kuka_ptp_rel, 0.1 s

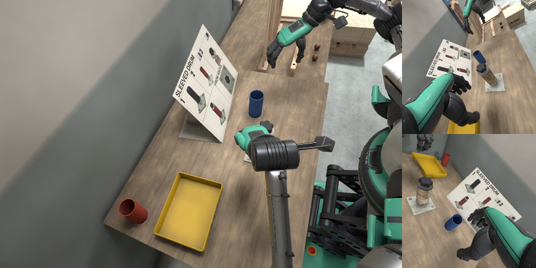R joints 115 83 -67 123 -77 82 -166, 435 -258 246, -1 1 -100, 87 49 0, 71, tips 15 4 125, 21 90 126, 4 90 125, -12 91 122, -28 93 108. L joints 94 58 -46 121 102 -86 6, 426 124 244, 1 0 -100, -51 86 -1, 57, tips 15 -11 124, 21 -83 126, 4 -83 125, -12 -83 122, -28 -86 109. Torso joints 167. Base. Camera 382 411 775, 33 -46 -82, -90 -40 -14

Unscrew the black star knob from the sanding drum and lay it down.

R: GRIP(71.2)
L: PTP_REL {A1 0.80, A2 -2.51, A3 -1.04, A4 -0.40, A5 -1.48, A6 -0.03, A7 1.80}
L: GRIP(57.3)
